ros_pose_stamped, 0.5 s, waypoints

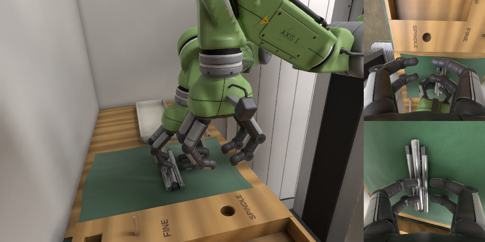R 535 161 9, 26 0 -97, -97 0 -26, 20, tips 18 -18 130, 18 18 130, -18 17 130, -18 -17 130. L 478 291 92, 0 -1 -100, 100 0 0, 22, tips 18 19 131, 18 -19 130, -18 -19 130, -18 19 130. Base. Camera 599 606 314, -18 -90 -40, -98 21 -5
right_pose: {position: {x: 0.5351, y: 0.1614, z: 0.0094}, orientation: {x: -0.703, y: 0.700, z: -0.092, w: 0.092}}
right_gripper: {position: 0.0198}
right_thumb: {thumb_x: 0.0184, thumb_y: -0.0182, thumb_z: 0.1302}
right_index: {index_x: 0.0184, index_y: 0.0176, index_z: 0.1303}
right_middle: {middle_x: -0.0184, middle_y: 0.0174, middle_z: 0.1302}
right_ring: {ring_x: -0.0184, ring_y: -0.0174, ring_z: 0.1300}
left_pose: {position: {x: 0.4777, y: 0.2915, z: 0.0919}, orientation: {x: 0.706, y: 0.708, z: -0.003, w: 0.001}}
left_gripper: {position: 0.0222}
left_thumb: {thumb_x: 0.0184, thumb_y: 0.0191, thumb_z: 0.1306}
left_index: {index_x: 0.0184, index_y: -0.0191, index_z: 0.1302}
left_middle: {middle_x: -0.0184, middle_y: -0.0191, middle_z: 0.1302}
left_ring: {ring_x: -0.0184, ring_y: 0.0191, ring_z: 0.1303}
base: {forward: 0.0000, left: 0.0000, turn_left: 0.000}

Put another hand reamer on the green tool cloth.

right_pose: {position: {x: 0.4983, y: 0.1071, z: 0.0415}, orientation: {x: -0.696, y: 0.712, z: -0.065, w: 0.067}}
right_gripper: {position: 0.0201}
right_thumb: {thumb_x: 0.0184, thumb_y: -0.0184, thumb_z: 0.1307}
right_index: {index_x: 0.0184, index_y: 0.0174, index_z: 0.1301}
right_middle: {middle_x: -0.0184, middle_y: 0.0178, middle_z: 0.1301}
right_ring: {ring_x: -0.0184, ring_y: -0.0176, ring_z: 0.1300}
left_pose: {position: {x: 0.4776, y: 0.2915, z: 0.0920}, orientation: {x: 0.706, y: 0.708, z: -0.003, w: 0.001}}
left_gripper: {position: 0.0224}
left_thumb: {thumb_x: 0.0184, thumb_y: 0.0189, thumb_z: 0.1306}
left_index: {index_x: 0.0184, index_y: -0.0196, index_z: 0.1305}
left_middle: {middle_x: -0.0184, middle_y: -0.0196, middle_z: 0.1305}
left_ring: {ring_x: -0.0184, ring_y: 0.0196, ring_z: 0.1305}
